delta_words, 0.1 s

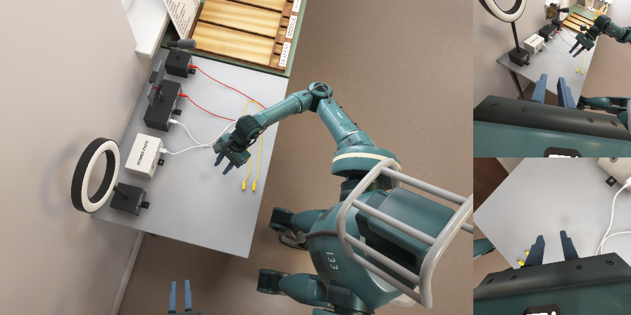R 3 1080 342, -37 86 -34, -69 -1 73, 32. L -95 873 -39, -10 50 86, 99 0 11, 22. Base. Camera 1985, 5 94 33, 100 -5 0

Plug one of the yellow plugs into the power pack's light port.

R right 26 up 1 near 11 ccw 10 L right 0 open 1
